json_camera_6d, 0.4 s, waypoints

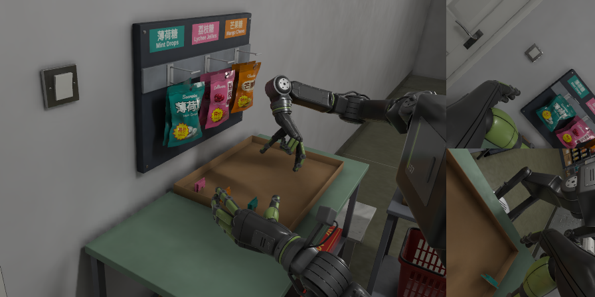R 174 32 1214, -45 89 8, 82 45 -35, 96, tips 15 -12 123, 23 106 124, 6 106 125, -10 41 66, -21 39 60. L 49 97 784, -8 -44 89, 98 11 14, 96, tips 15 12 123, 21 -106 124, 4 -106 125, -13 -107 122, -28 -104 102. Base. Camera 699, 6 -91 -41
{"right": {"position": [0.174, 0.032, 1.214], "rotation": [0.348, 0.090, 0.933, 0.821, 0.450, -0.350], "gripper": 0.096, "thumb": [0.015, -0.012, 0.123], "index": [0.023, 0.106, 0.124], "middle": [0.006, 0.106, 0.125], "ring": [-0.010, 0.041, 0.066], "little": [-0.021, 0.039, 0.060]}, "left": {"position": [0.049, 0.097, 0.784], "rotation": [0.161, -0.892, -0.423, 0.983, 0.110, 0.144], "gripper": 0.096, "thumb": [0.015, 0.012, 0.123], "index": [0.021, -0.106, 0.124], "middle": [0.004, -0.106, 0.125], "ring": [-0.013, -0.107, 0.122], "little": [-0.028, -0.104, 0.102]}, "base": [0.000, 0.000, 0.000]}

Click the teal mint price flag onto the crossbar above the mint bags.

{"right": {"position": [0.176, 0.030, 1.216], "rotation": [0.351, 0.100, 0.931, 0.819, 0.450, -0.357], "gripper": 0.096, "thumb": [0.015, -0.012, 0.123], "index": [0.023, 0.106, 0.125], "middle": [0.006, 0.107, 0.125], "ring": [-0.010, 0.041, 0.066], "little": [-0.021, 0.039, 0.059]}, "left": {"position": [0.051, 0.096, 0.788], "rotation": [0.164, -0.892, -0.420, 0.983, 0.113, 0.143], "gripper": 0.096, "thumb": [0.015, 0.012, 0.123], "index": [0.021, -0.106, 0.124], "middle": [0.004, -0.106, 0.125], "ring": [-0.013, -0.107, 0.122], "little": [-0.028, -0.104, 0.102]}, "base": [0.019, 0.036, -0.023]}
